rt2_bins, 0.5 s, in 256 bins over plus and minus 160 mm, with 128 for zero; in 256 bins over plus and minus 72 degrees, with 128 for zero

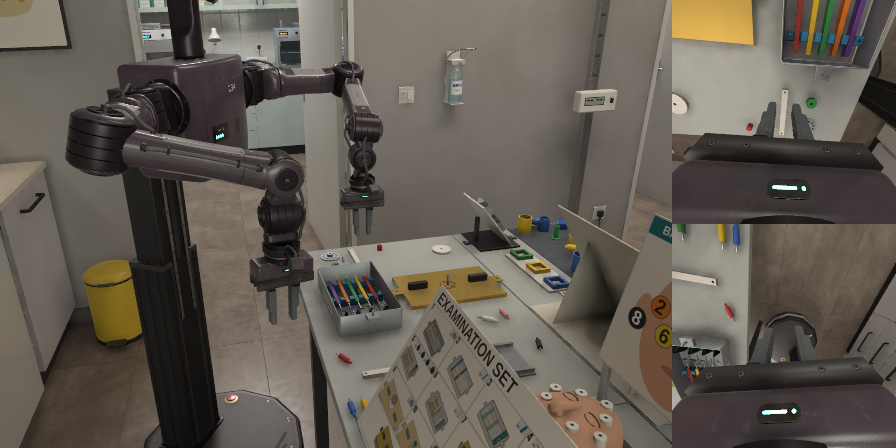R 420 -327 156, -4 -2 -100, -67 -74 4, 30. L 421 181 126, 0 0 -100, -85 -52 0, 22. Base. Camera 839 -1133 709, -33 87 -38, 94 34 -3

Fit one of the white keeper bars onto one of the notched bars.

0 127 129 129 128 128 128 186 98 171 95 128 128 128 172 128 128 128
